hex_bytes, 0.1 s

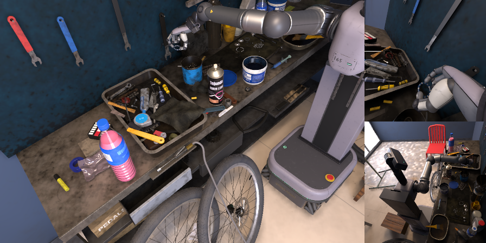R -94 685 1035, -23 94 -23, -91 -13 39, 17, tips 14 18 91, 14 58 92, 5 38 52, -9 37 47. Camera 1683, -7 74 66, 100 10 0

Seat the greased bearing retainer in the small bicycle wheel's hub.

82C7E47E5800800800F93800800800800800800800800800800800800
